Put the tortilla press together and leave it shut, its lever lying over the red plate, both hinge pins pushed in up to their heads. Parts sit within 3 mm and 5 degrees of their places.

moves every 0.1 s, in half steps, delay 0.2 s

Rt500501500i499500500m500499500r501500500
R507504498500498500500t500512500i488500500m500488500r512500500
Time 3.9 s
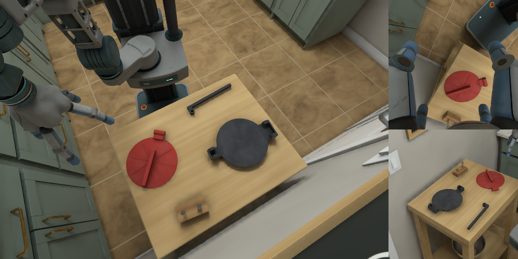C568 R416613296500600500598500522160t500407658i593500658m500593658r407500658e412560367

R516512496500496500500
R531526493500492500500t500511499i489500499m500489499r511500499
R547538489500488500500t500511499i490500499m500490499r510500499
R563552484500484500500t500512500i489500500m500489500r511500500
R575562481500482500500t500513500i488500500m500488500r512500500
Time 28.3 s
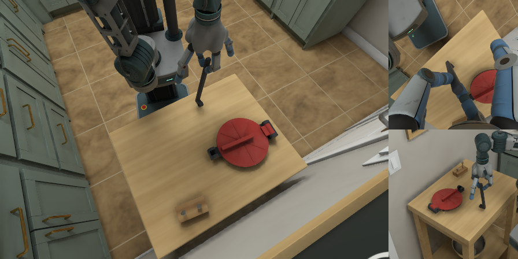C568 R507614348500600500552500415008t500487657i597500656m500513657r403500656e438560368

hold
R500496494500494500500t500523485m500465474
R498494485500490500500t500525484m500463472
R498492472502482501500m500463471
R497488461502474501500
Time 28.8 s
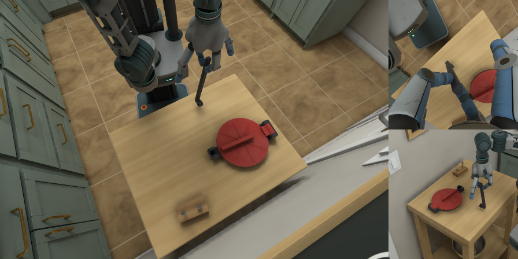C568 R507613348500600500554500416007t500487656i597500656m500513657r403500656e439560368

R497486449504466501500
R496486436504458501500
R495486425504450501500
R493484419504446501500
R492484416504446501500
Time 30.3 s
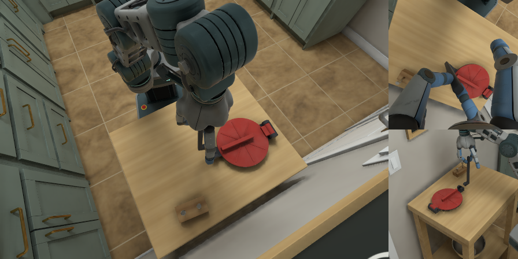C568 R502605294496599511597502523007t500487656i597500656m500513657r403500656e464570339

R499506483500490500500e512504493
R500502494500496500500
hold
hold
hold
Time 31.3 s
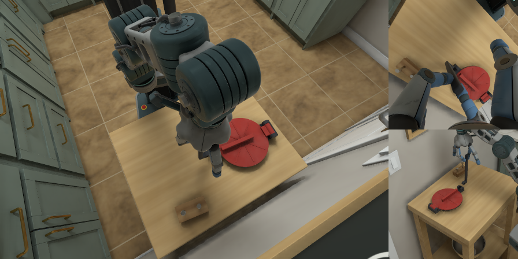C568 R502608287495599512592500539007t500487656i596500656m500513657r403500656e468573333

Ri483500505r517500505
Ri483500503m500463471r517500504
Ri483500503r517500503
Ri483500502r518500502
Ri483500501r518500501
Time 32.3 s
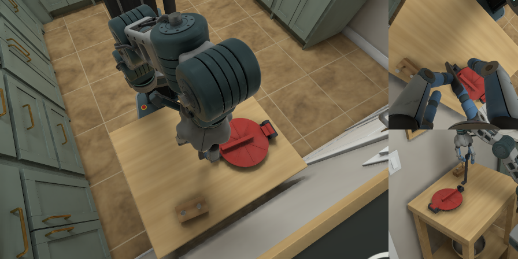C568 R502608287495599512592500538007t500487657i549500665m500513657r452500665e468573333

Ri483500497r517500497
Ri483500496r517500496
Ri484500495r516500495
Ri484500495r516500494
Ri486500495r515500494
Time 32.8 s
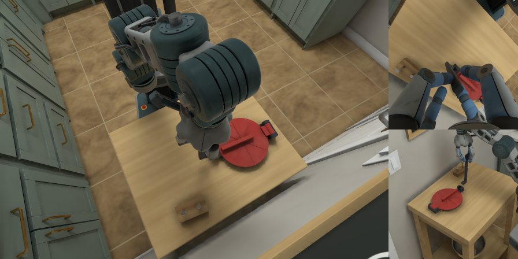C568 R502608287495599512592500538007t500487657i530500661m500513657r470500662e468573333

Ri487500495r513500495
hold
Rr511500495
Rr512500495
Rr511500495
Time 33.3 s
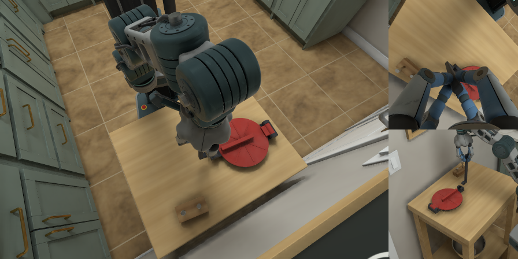C568 R502608287495599512592500538007t500487657i519500658m500513657r489500655e468573333

hold
R502498501
R506502500500498500500
R509504498
R510506501
R510504503
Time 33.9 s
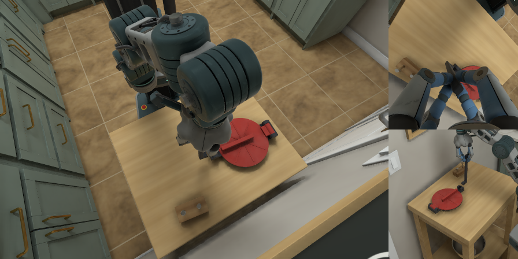C568 R503608287495599512592500539007t500487657i519500658m500513657r489500656e469574333

R511500505
R510498507
R506498508
R503498509
R501496511
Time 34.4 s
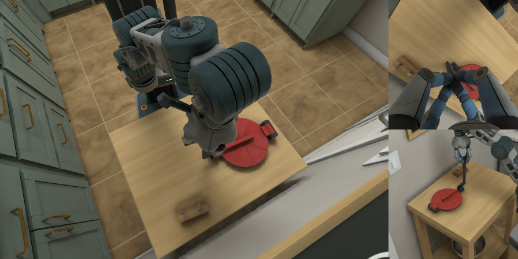C568 R506609288494599512592500539007t500487657i519500659m500513657r489500656e470574333

R503498511501500498500
R504498507
R505498504
R510496501
R510498501
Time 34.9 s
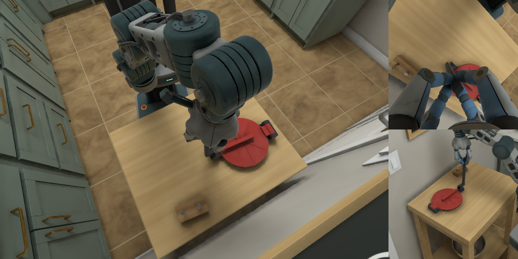C568 R507609290495599512592500539007t500487657i519500659m500513657r489500656e470573335

R506500500
R502502501
hold
hold
hold
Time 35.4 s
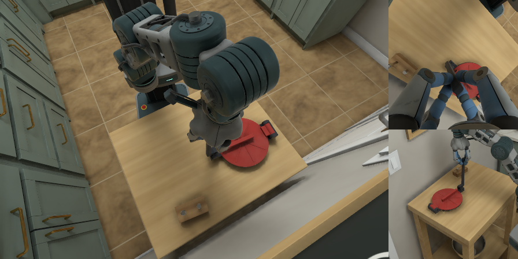C568 R508610290495599512592500539007t500487657i519500659m500513657r489500656e471573335

Rt500507495m500482488
Rt500489499m500507500
Rt500478506m500511503
Rt500471508m500516505
R500498500t500471506m500516505
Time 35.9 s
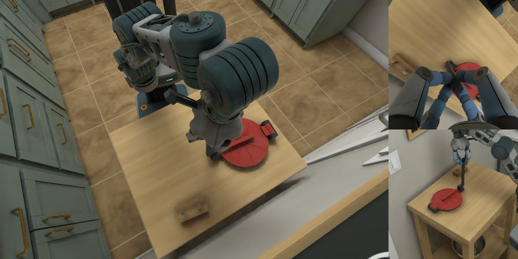C568 R508610290495599512592500539015t500481656i519500659m500516656r489500656e471573335

Rt500470502m500517504
Rt500469499m500517503
Rt500469496m500517502
Rt500470493m500517502
Rt500470490m500517501
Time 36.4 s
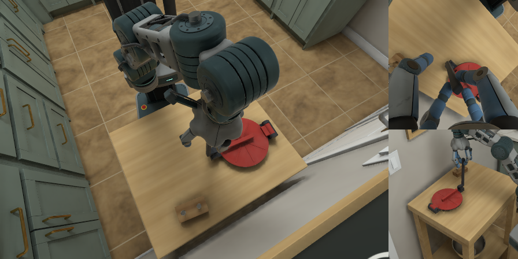C568 R509610290495599512592500539090t500431663i519500659m500541663r489500656e471573335

Rt500471487m500517500
Rt500473484m500517499
hold
hold
hold
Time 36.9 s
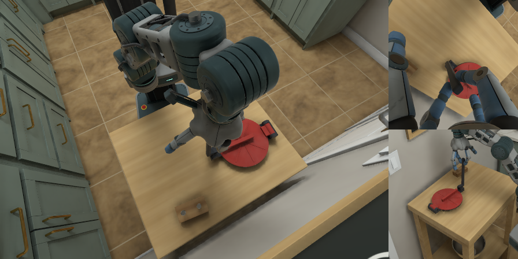C568 R509610290495599512592500539160t500384645i519500659m500566664r489500656e471573335

hold
R499500502
hold
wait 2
Rt500494495m500517496
hold
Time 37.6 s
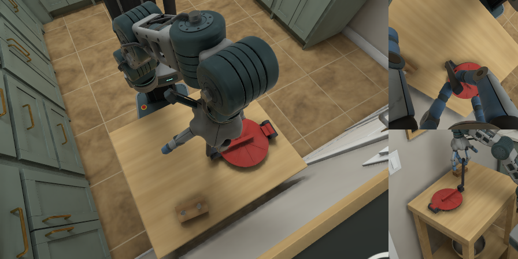C568 R509610290495599512592500539160t500380641i519500659m500570664r489500656e471573335

Rm500517495
Rm500517494
Rm500516493
Rm500516492
Rm500516491
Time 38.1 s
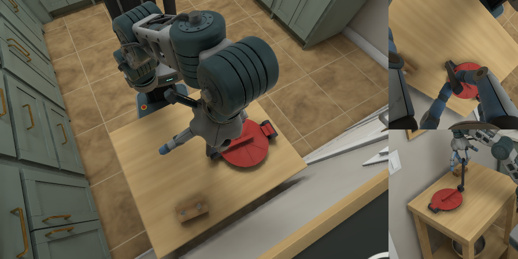C568 R508610290495599512592500539160t500374636i519500659m500593657r489500656e471573335

Rm500515491
Rm500515490
hold
hold
R506498502
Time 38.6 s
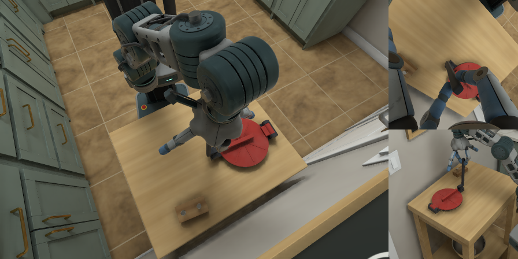C568 R508610290495599512592500539160t500374636i519500659m500616644r489500656e471573335

R515498505498500499500
R530500511496500499500
R542502515494500498500
R554510516492500498500
R561514518493500496500
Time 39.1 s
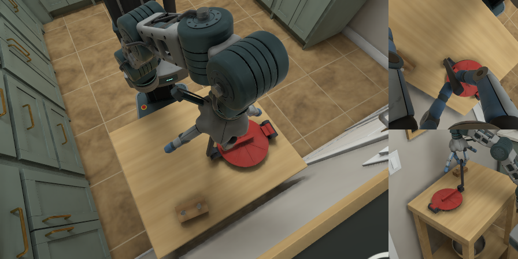C568 R513610292496599510592500539160t500374636i519500659m500620642r489500656e473573336

R563518519493500496500
R564524517493500496500
R561530518493500496500
R559534518493500496500
R553538518494500498500
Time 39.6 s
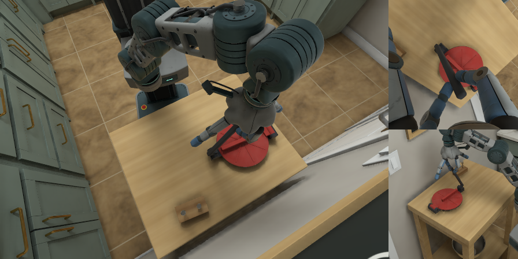C568 R529614296498600504592500539160t500374636i519500659m500620642r489500656e480574339

R551542517496500499500
R547546518
R543550517
R539554516
R536558513e511526491
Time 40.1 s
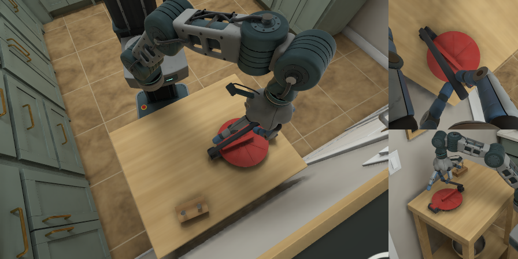C568 R543625301499600500592501539160t500374636i519500659m500620642r489500656e486575342

R532560512498500499500e506546475
R526560510e505558470
R520558508
R517552511500500500500
R510542507
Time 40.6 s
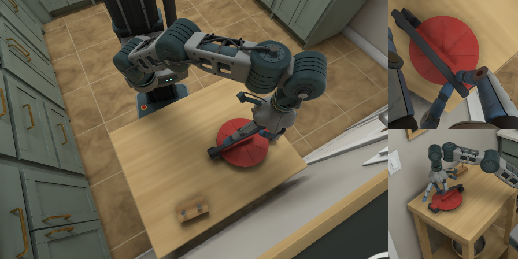C568 R552641304499600499592501539160t500374636i519500659m500620642r489500656e490586338

R508536502
R504526501
R502520501
R502512501500500500500
R502508501
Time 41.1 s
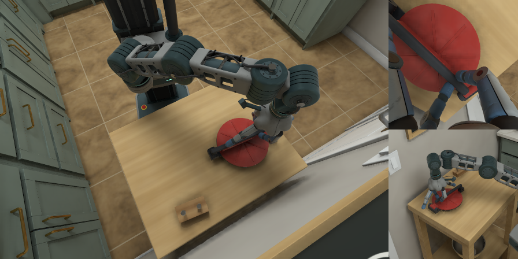C568 R555650306499600499592502539160t500374636i519500659m500620642r489500656e492596336

hold
hold
Ri507500499m500506494r493500500
hold
Rr493500500
Ri507500499r493500499
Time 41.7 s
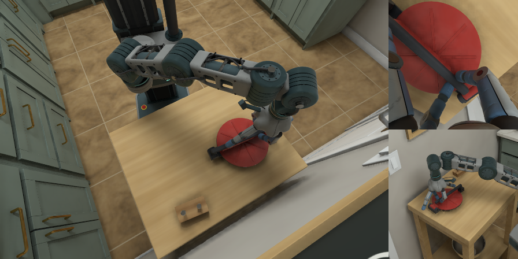C568 R555652306498600499592502539160t500374636i520500658m500621640r488500656e492598336

R498500499i508500500r493500499
Ri509500500m500503497r493500500
Ri510500501r490500501
Rr489500502
Rr489500502
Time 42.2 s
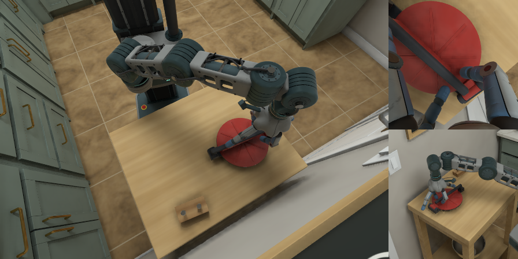C568 R555652306499600499592502539160t500374636i532500657m500623638r477500655e492598336

Ri502500500r491500501
hold
hold
R500490500
R500480500
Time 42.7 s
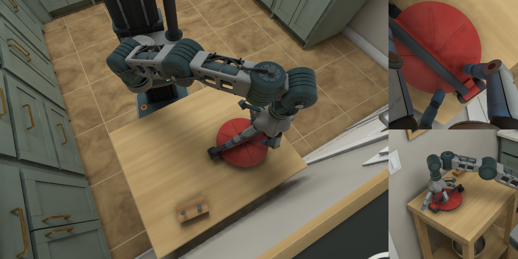C568 R555652306499600499592502539160t500374636i538500658m500623638r463500657e492598336

R500466500
R500458500
R499460502
R499472502
R500486500
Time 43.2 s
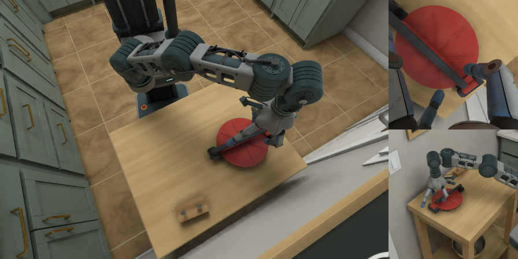C568 R555646306499600499592501539160t500374636i539500658m500623638r461500657e492592337

hold
hold
hold
R500498500t500509507i491500500m500489509r508500500
Rt500522517m500486511
Rt500522515i491500500m500485511r509500500
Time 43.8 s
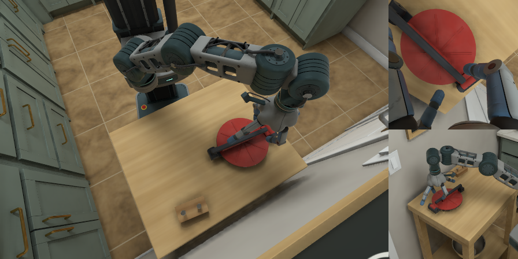C568 R555642306499600499592502539160t500374636i539500658m500623638r461500657e493589338

Rt500528515m500485510r505500500
Rt500529512m500484509
Rt500530509m500484508
Rt500531506m500484507
Rt500531503m500483506
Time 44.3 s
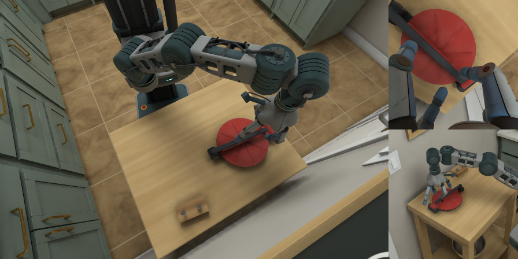C568 R555642306499600499592502539160t500411659i528500658m500602653r471500657e493589338

Rt500531499m500483505
Rt500530496m500483504
Rt500529493m500483503
Rt500528490m500483502
Rt500527488m500482502
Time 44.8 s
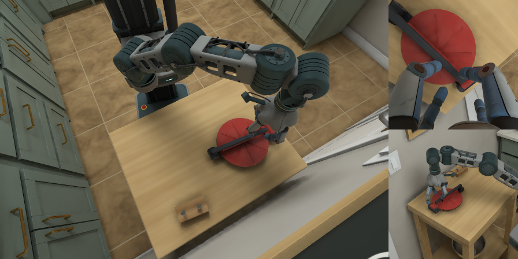C568 R555642306499600499592502539097t500461663i528500658m500577663r472500657e493589338

Rt500525485m500482501
Rt500523483m500483500
R501500498t500520483m500483499
Rt500517485m500487498
Rt500514487m500490498
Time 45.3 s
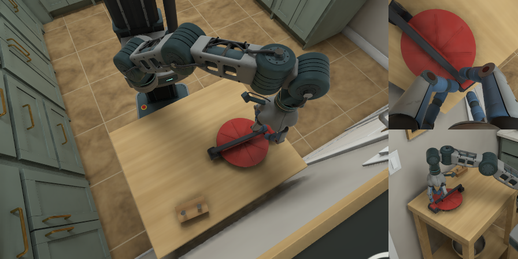C568 R555642306499600499592502539027t500504643i528500658m500551665r472500657e493589338

Rt500512488m500493498
Rm500494498
Rm500494498
R495498496501502498500m500495498
R486498490499504496500m500496497
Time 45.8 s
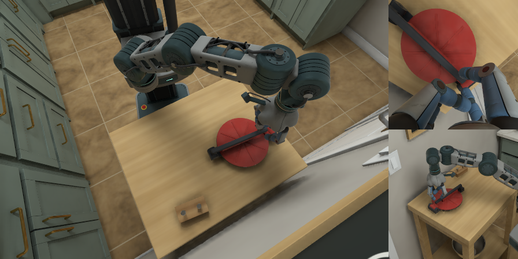C568 R555642306499600499592502539000t500527622i528500658m500535662r472500657e493589338

R469496478497506491500m500496498
R452494465496510484500m500496497
R435494453496516478500
R423494443495520474500
R415494437495520469500
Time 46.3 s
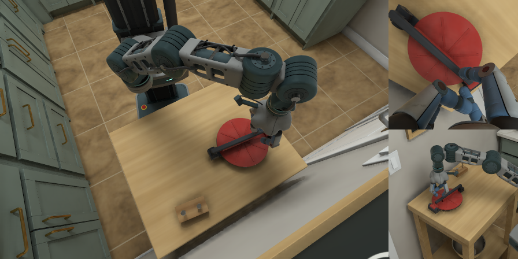C568 R550641301505600497594497535000t500528621i528500658m500529659r472500657e484589336

R411492436495520467500
R411492436497520468500
R413494436499520468500
R413496434502520467500e398492499
R413496434502520467500e407498495
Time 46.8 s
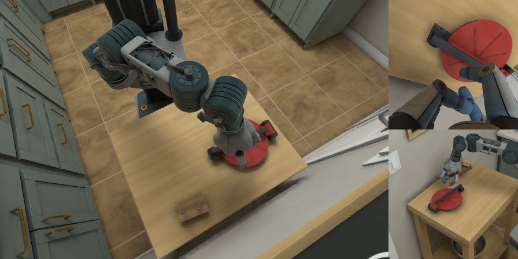C568 R529639285529595489595473518000t500528621i528500658m500528658r472500657e454584336

R413496434502520467500e414502493
R416498433504518466500
R416498433504516466500
R414502432504516466500
R418504434507516464500
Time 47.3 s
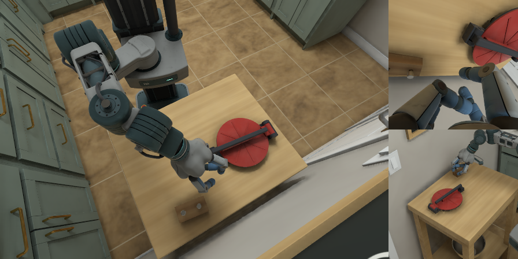C568 R505638266555581482583444500000t500528621i528500658m500528658r472500657e427583334

R420508432507516464500
R430512435505514468500
R441516445506510473500
R458516458504506478500
R473516471503504484500
